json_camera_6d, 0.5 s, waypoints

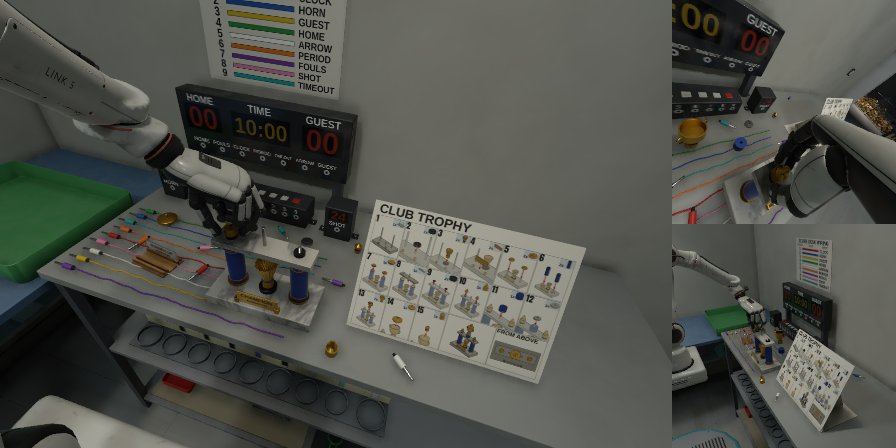R -228 5 662, -8 79 61, 95 -13 30, 32, tips 21 40 176, 34 93 179, 9 93 178, -14 57 89, -30 55 80. Base. Camera 634, 8 -78 -62
{"arm": {"position": [-0.228, 0.005, 0.662], "rotation": [-0.315, -0.601, 0.735, 0.945, -0.132, 0.298], "gripper": 0.032, "thumb": [0.021, 0.040, 0.176], "index": [0.034, 0.093, 0.179], "middle": [0.009, 0.093, 0.178], "ring": [-0.014, 0.057, 0.089], "little": [-0.030, 0.055, 0.080]}, "base": [0.000, 0.000, 0.000]}

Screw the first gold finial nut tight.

{"arm": {"position": [-0.227, 0.006, 0.660], "rotation": [-0.859, -0.369, 0.356, 0.506, -0.501, 0.702], "gripper": 0.032, "thumb": [0.021, 0.039, 0.176], "index": [0.034, 0.093, 0.179], "middle": [0.009, 0.093, 0.178], "ring": [-0.014, 0.057, 0.094], "little": [-0.030, 0.055, 0.084]}, "base": [0.000, 0.000, 0.000]}
